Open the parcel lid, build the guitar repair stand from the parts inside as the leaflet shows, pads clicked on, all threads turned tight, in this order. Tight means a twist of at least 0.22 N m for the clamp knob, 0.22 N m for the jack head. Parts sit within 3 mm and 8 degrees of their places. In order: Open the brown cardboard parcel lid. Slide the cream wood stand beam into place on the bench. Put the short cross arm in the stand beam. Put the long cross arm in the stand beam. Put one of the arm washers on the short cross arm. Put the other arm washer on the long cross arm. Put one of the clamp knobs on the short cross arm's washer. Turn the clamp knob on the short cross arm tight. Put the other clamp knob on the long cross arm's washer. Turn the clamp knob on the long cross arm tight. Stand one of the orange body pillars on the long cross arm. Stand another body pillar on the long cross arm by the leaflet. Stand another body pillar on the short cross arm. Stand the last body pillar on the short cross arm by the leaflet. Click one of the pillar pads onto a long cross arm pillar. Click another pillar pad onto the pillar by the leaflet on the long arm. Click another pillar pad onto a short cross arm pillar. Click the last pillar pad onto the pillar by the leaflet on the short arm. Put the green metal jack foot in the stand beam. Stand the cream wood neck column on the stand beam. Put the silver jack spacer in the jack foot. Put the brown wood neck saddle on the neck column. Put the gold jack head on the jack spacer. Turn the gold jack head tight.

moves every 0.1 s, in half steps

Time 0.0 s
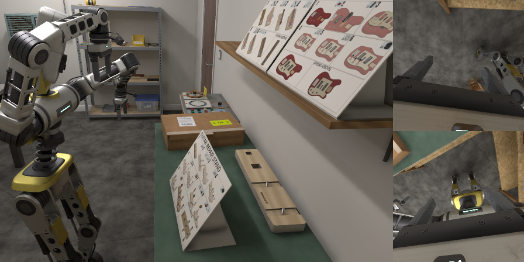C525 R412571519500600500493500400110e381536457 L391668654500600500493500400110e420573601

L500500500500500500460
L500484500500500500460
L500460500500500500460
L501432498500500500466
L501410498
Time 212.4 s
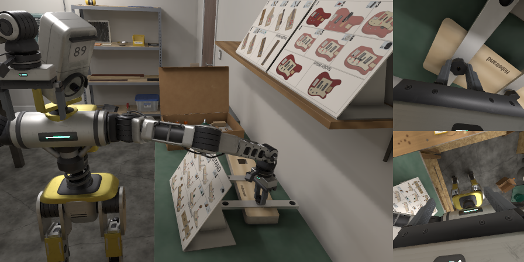C525 R402571412500600500401500487110e335536429 L570681474500600500471500596033e511598443

L496500497500610500500
L496500497500610500500
L496500497500610500500
L497500499500610500500
L497500499500610500500
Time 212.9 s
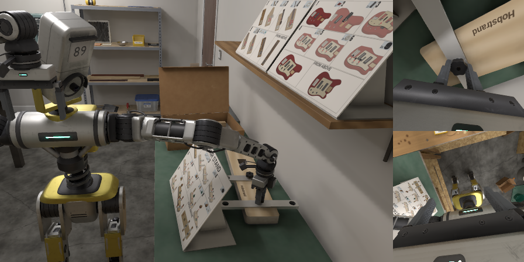C525 R402571412500600500401500487110e335536429 L570681474500600500566500575032e512594445

L497500499500610500500
L497500499500610500500
L497500499500610500500
L497500499500610500500
L497500499500610500500
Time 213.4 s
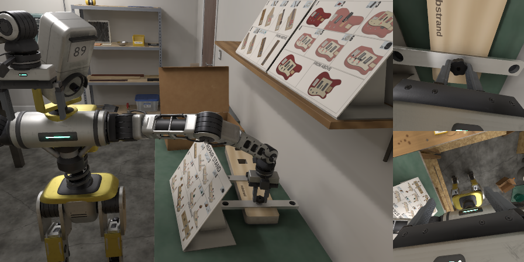C525 R402571412500600500401500487110e335536429 L570681474500600500599500484032e512590449

L497500499500610500500
L498500501500606500500
L498500501500574500500
hold
L499500498500506500500
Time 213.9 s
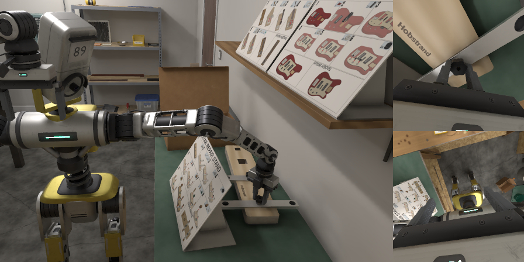C525 R402571412500600500401500487110e335536429 L570681474500600500570500429032e513587453

hold
L499500498500500500511
hold
L500500500500498500500
L501500502500464500500e498510488
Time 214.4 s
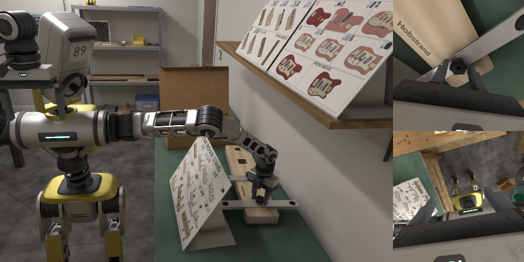C525 R402571412500600500401500487110e335536429 L570681474500600500573500431043e513587453

L501500502500420500500
L500500500500398500500
L500500500500394500500
L501500502500392500500
L500500500500392500500
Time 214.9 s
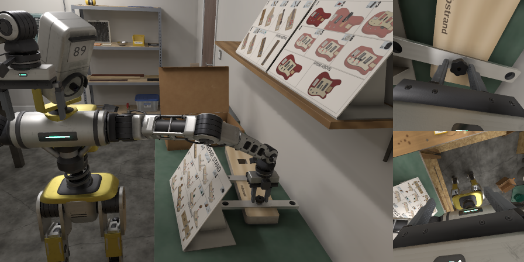C525 R402571412500600500401500487110e335536429 L570681474500600500598500519043e512591448

L500500500500392500500
L500500500500392500500
L500500500500392500500
L500500500500392500500
L500500500500392500500
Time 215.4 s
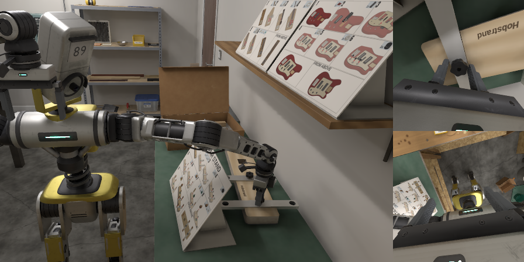C525 R402571412500600500401500487110e335536429 L570681474500600500536500593043e511595445

L500500500500392500500
L500500500500392500500
L500500500500392500500
L500500500500392500500
L500500500500392500500
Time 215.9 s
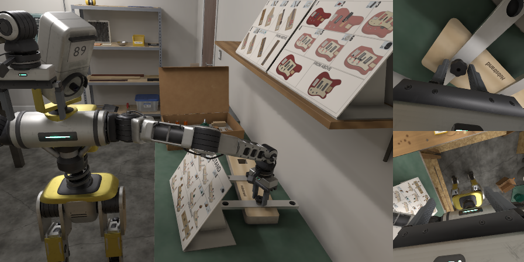C525 R402571412500600500401500487110e335536429 L570681474501600500440500580043e511598442

L500500500500392500500
L500500500498392501500
L500500500498392501500
L501500502501392502500
L500500500501392502500
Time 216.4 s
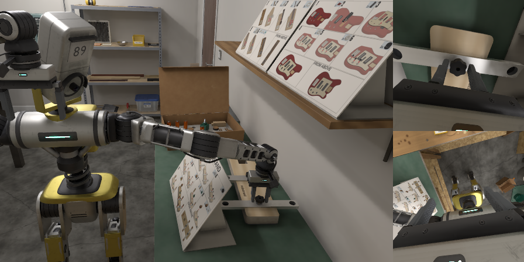C525 R402571412500600500401500487110e335536429 L570681474500600500400500492043e510601441

L500500500500392500500
L500500500500392500500
L500500500500396500500
L500500500500428500500
hold
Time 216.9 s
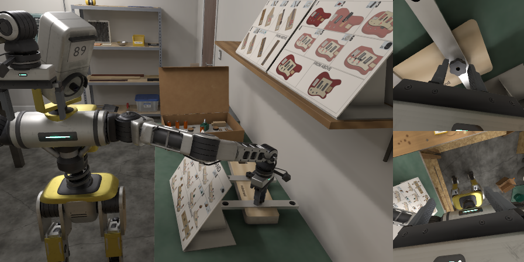C525 R402571412500600500401500487110e335536429 L570681474500600500438500421043e510603440

hold
L500500500500500500460
L500500500500500500460
L499500498500500500466
hold
L499500498500504500500
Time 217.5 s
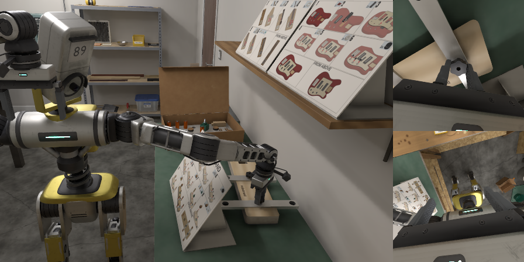C525 R402571412500600500401500487110e335536429 L570681474500600500439500421034e510603440

L499500498500536500500
L499500498500580500500
L499500498500604500500
L499500498500610500500
L499500498500610500500
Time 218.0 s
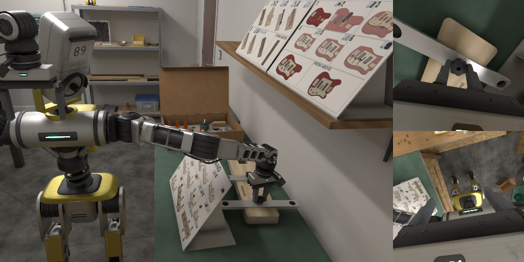C525 R402571412500600500401500487110e335536429 L570681474500600500403500478034e510602441

L498500496500610500500
L498500496500610500500
L498500496500610500500
L496500497500610500500
L496500497500610500500
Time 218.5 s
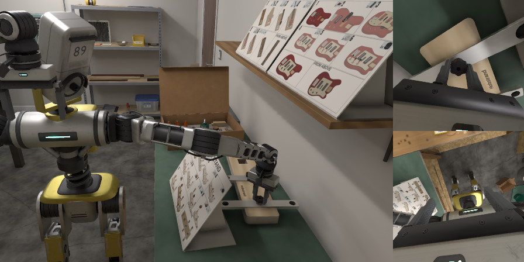C525 R402571412500600500401500487110e335536429 L570681474500600500429500571034e511599442

L496500497500610500500
L496500497500610500500
L496500497500610500500
L496500497499610503500
L497500499501610502500
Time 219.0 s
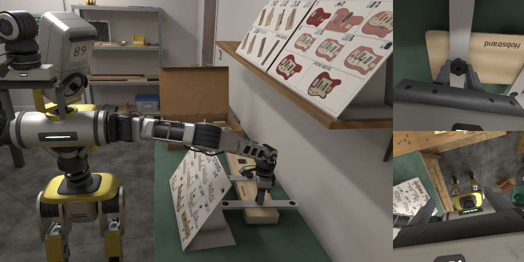C525 R402571412500600500401500487110e335536429 L570681474501600500523500597034e511596444

L497500499500610500500
L497500499500610500500
L497500499501610502500
L497500499500610500500
L497500499500610500500
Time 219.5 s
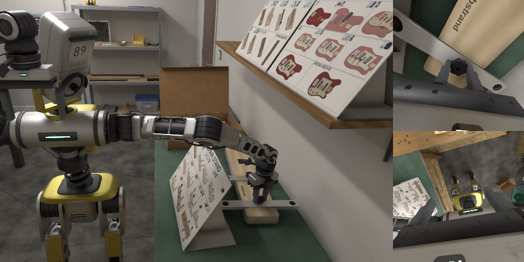C525 R402571412500600500401500487110e335536429 L570681474500600500595500532034e512592447

L497500499500610500500
L497500499500610500500
L497500499500610500500e502488512
L497500499500606500500
L497500499500574500500
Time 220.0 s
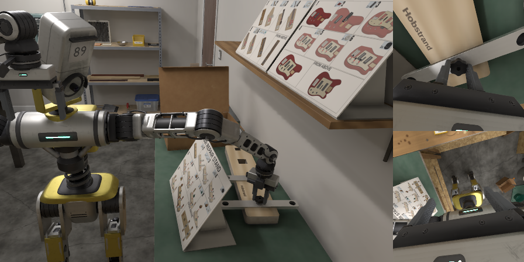C525 R402571412500600500401500487110e335536429 L570681474500600500578500438034e513588451

L499500498500532500500
hold
hold
L499500498500500500510
hold
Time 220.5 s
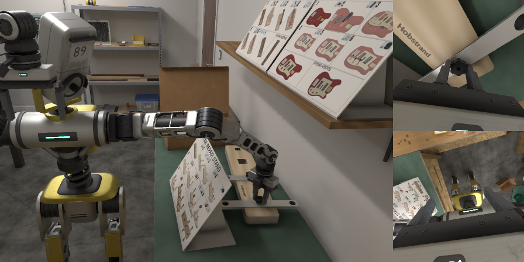C525 R402571412500600500401500487110e335536429 L570681474500600500569500427034e513587452

hold
hold
L501500502500484500500
L501500502500442500500
L500500500500406500500
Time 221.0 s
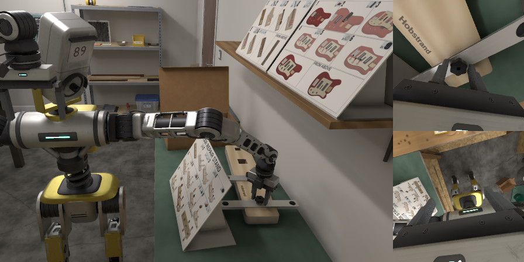C525 R402571412500600500401500487110e335536429 L570681474500600500581500442044e513588451

L498500501500394500500
L498500501500392500500
L500500500500392500500
L500500500500392500500
L500500500500390500500
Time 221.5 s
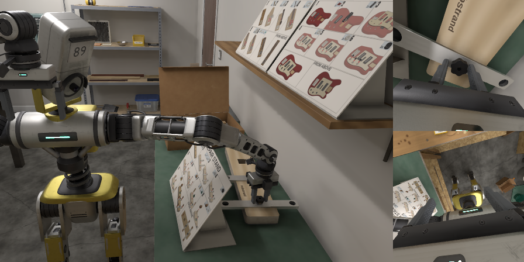C525 R402571412500600500401500487110e335536429 L570681474500600500593500537044e512592447

L500500500500390500500
L500500500500392500500
L500500500500392500500
L500500500500392500500
L500500500500392500500
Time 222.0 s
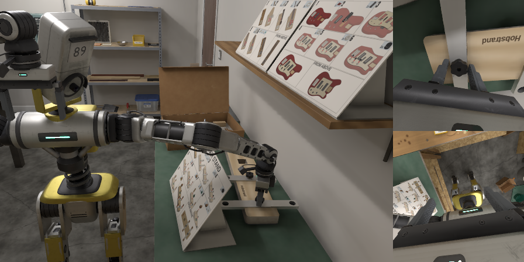C525 R402571412500600500401500487110e335536429 L570681474500600500517500599044e511596444

L501500502500392500500
L500500500500390500500
L500500500500390500500
L500500500500392500500
L500500500500392500500
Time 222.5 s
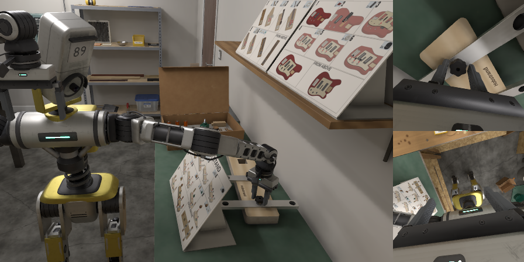C525 R402571412500600500401500487110e335536429 L570681474500600500425500566044e511599442

L500500500500392500500
L500500500500392500500
L500500500500392500500
L500500500498390501500
L500500500500390500500
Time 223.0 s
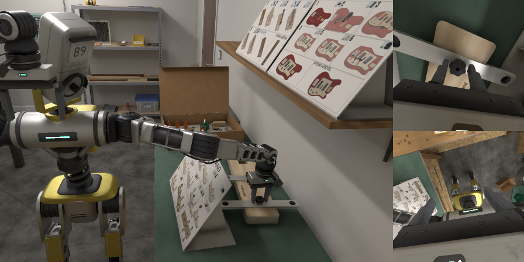C525 R402571412500600500401500487110e335536429 L570681474500600500404500471044e510602441

L500500500500392500500
L500500500500410500500
L500500500500450500500
hold
hold
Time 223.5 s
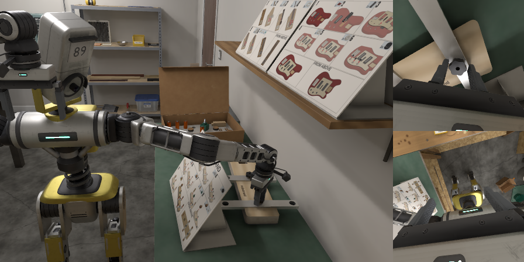C525 R402571412500600500401500487110e335536429 L570681474501600500440500420044e510603440

L500500500500500500460
L500500500500500500460
L500500500500500500460
L499500498498500501490
L499500498498518501490
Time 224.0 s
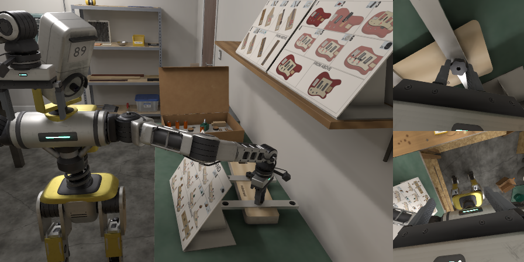C525 R402571412500600500401500487110e335536429 L570681474501600500440501420035e510603440

L499500498498558501490
L499500498499594503500
L499500498501608502500
L499500498498608501500
L499500498498608501500
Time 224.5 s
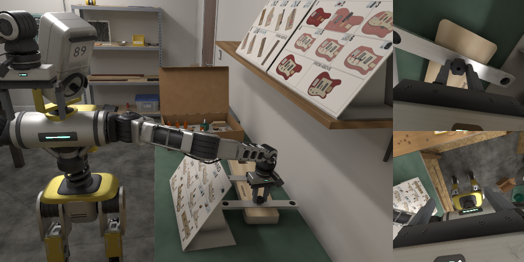C525 R402571412500600500401500487110e335536429 L570681474501600500401501487035e510602441

L498500496501610502500
L498500496501608502500
L496500497501608502500
L496500497501610502500
L496500497501610502500
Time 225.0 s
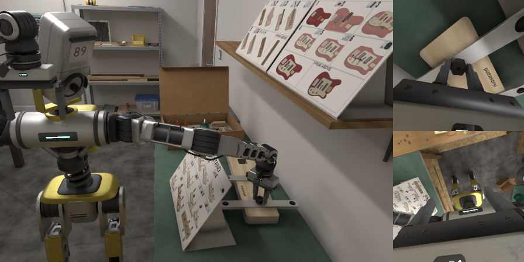C525 R402571412500600500401500487110e335536429 L570681474501600500436500577035e511599442

L496500497501608502500
L496500497501608502500
L497500499501608502500
L497500499501610502500
L497500499500610500500
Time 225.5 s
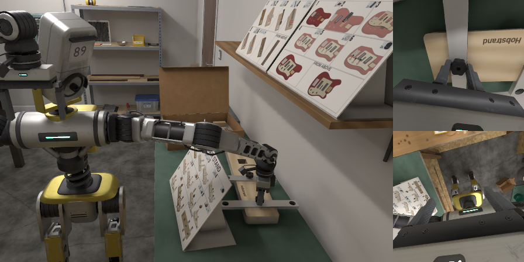C525 R402571412500600500401500487110e335536429 L570681474500600499532500595035e512595445

L497500499502608499500
L497500499502608499500
L497500499502608499500e500488504
L497500499502608499500
L497500499502608499500
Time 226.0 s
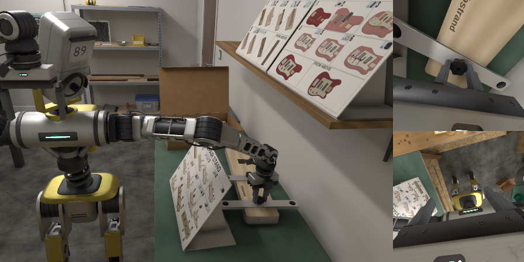C525 R402571412500600500401500486110e335536429 L570681474500600500597500523035e512592447

L497500499500610500500
L497500499500610500500
L497500499499608498500
L497500499499592498500
L499500498500550500500
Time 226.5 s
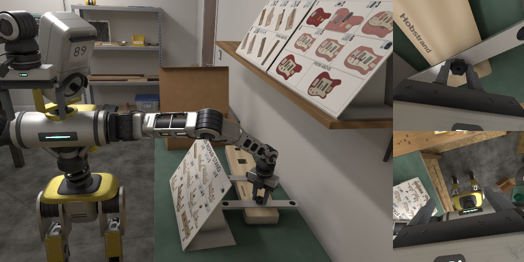C525 R402571412500600500401500487110e335536429 L570681474500600500574500433035e513588452

hold
L499500498499502498500
hold
hold
L500500500500500500500
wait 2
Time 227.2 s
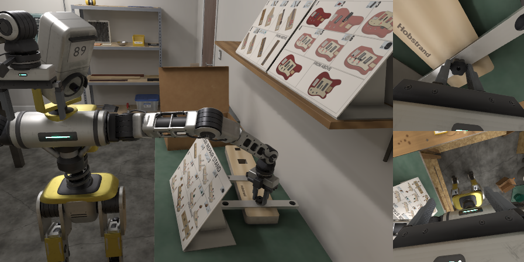C525 R402571412500600500401500487110e335536429 L570681474500600500569500428035e513588452

hold
L500500500500500500510
L500500500500500500509
hold
hold
L500500500500488500500
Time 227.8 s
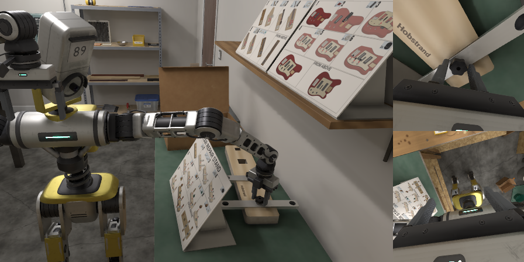C525 R402571412500600500401500487110e335536429 L570681474500600500569500428044e513588452

L500500500500448500500
L500500500500410500500
L500500500500394500500
L500500500500392500500
L498500501500392500500
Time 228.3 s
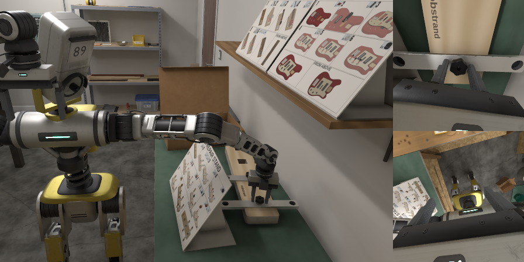C525 R402571412500600500401500487110e335536429 L570681474500600500600500495044e513591449

L500500500500392500500
L500500500500392500500
L500500500500392500500
L500500500500392500500
L500500500500392500500
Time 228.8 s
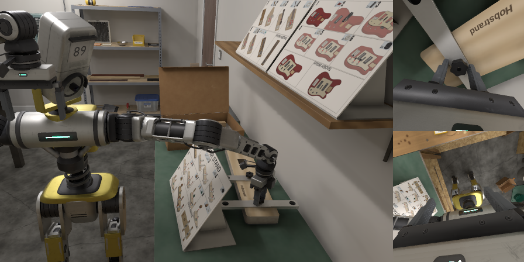C525 R402571412500600500401500487110e335536429 L570681474500600500557500582044e512594445

L500500500502392499500
L500500500500392500500
L500500500500392500500
L500500500500390500500
L500500500500390500500
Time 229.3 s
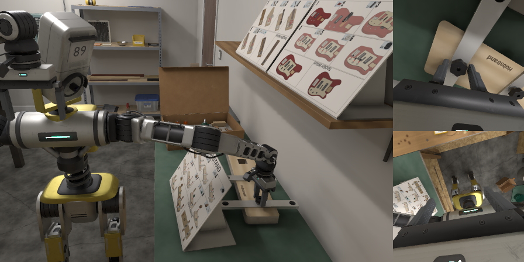C525 R402571412500600500401500487110e335536429 L570681474500600500460500592044e511598443

L500500500500392500500
L500500500500392500500
L500500500500392500500
L500502500500392500500
L500502500500392500500
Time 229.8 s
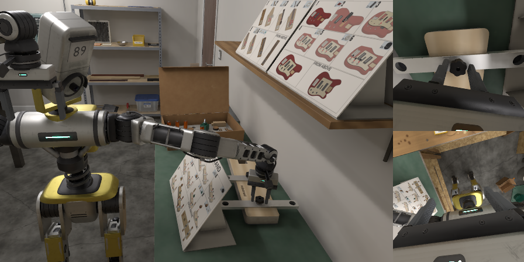C525 R402571412500600500401500487110e335536429 L570681474501600500401500515044e510601441

L500500500498392501500
L500500500498392501500
L500500500500390500500
L500500500500402500500
L500500500500442500500
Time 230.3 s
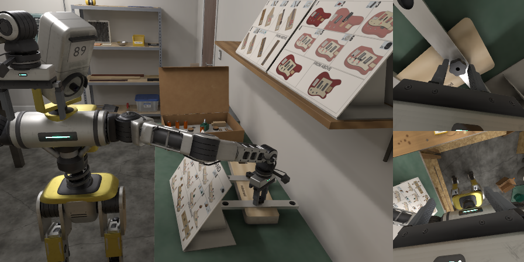C525 R402571412500600500401500487110e335536429 L570681474500600500433500426044e510603440

L500500500500480500500
hold
L500500500500500500460
L500500500500500500460
L500500500500500500462
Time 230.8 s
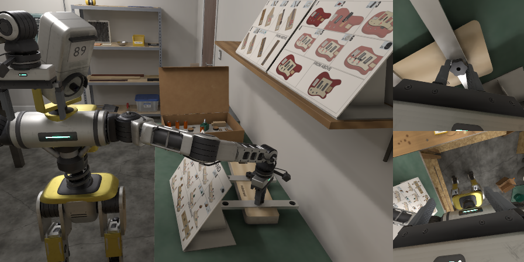C525 R402571412500600500401500487110e335536429 L570681474501600500440501420035e510604440

hold
L499500498498510501500
L499500498498550501500
L499500498501582502500
L499500498501572502500
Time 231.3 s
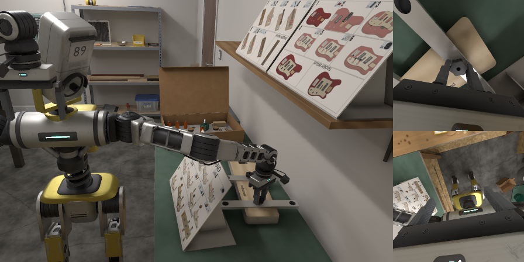C525 R402571412500600500401500487110e335536429 L570681474501600500418501443035e510603441

L499500498498550501500
L499500498498540501500
L499500498500536500500
L499500498500536500500
L499500498498542501500
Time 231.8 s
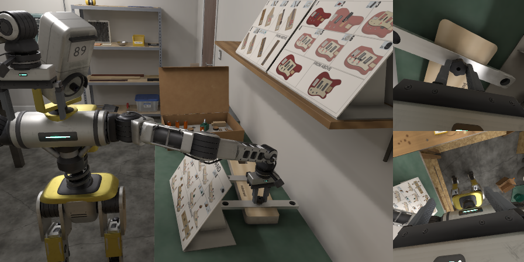C525 R402571412500600500401500487110e335536429 L570681474501600500402501480035e510602441

L499500498501568502500
L499500498501594502500
L499500498500606500500
L497500499500610500500
L497500499501610502500
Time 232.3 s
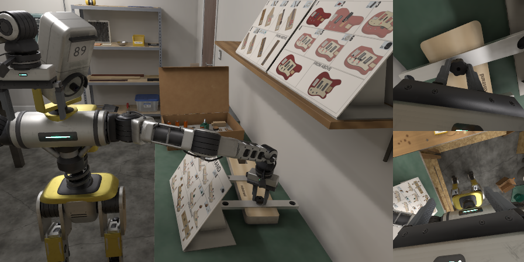C525 R402571412500600500401500487110e335536429 L570681474501600500419501559034e511600442

L497500499501608502500
L497500499501608502500
L497500499501608502500
L497500499501608502500
L497500499500610500500
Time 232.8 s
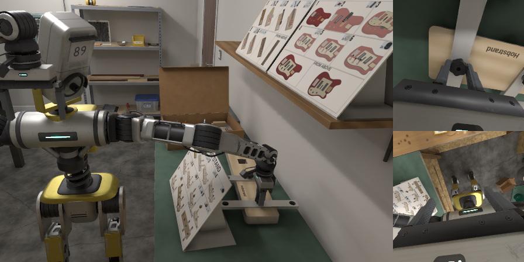C525 R402571412500600500401500487110e335536429 L570682474500600500507500600034e511596444

L497500499500610500500
L497500499502608499500
L497500499502608499500
L497500499502610499500
L497500499502610499500
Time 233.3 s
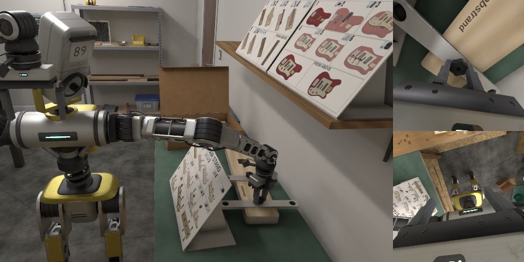C525 R402571412500600500401500487110e335536429 L570682474500600500589500546034e512593447

L497500499500608500500e502490508
L497500499500608500500
L497500499500608500500
L497500499499608498500
L499500498499598498500
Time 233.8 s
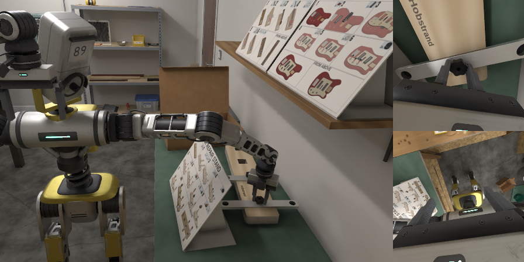C525 R402571412500600500401500487110e335536429 L570682474500600500586500450034e513589450

L499500498499560498500
hold
hold
L499500498499500498510
L499500498499500498509
